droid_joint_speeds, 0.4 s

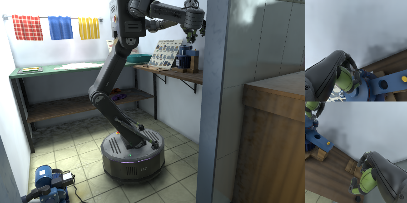R joints 62 50 -53 123 52 -90 52, 473 -185 1036, 0 0 -100, 99 13 0, 23, tips 17 21 106, 17 73 107, 6 44 74, -10 40 66, -21 39 60. L joints 75 22 -75 89 39 -93 79, 583 85 986, -1 1 -100, -95 -32 0, 2, tips 18 -33 106, 18 -58 108, 6 -43 69, -10 -41 61, -22 -40 55. Torso joints 455. Base. Camera -329 -1296 1027, 35 88 -32, 93 -38 -3

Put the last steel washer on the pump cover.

[0.00, 0.00, 0.00, 0.00, 0.00, 0.00, 0.00, 0.75, 0.000, 0.000, 0.000, 0.000, 0.000, 0.000, 0.000, 0.000, 0.000, 0.000, 0.000, 0.000, 0.000, 0.000, 0.000, -0.02, 0.00, -0.01, 0.00, -0.02, 0.01, 0.01, 1.00, 0.000, 0.000, 0.000, 0.000, 0.000, 0.000, 0.000, 0.000, 0.000, 0.000, 0.000, 0.000, 0.000, 0.000, 0.000, 0.000, 0.000, 0.000, 0.000]
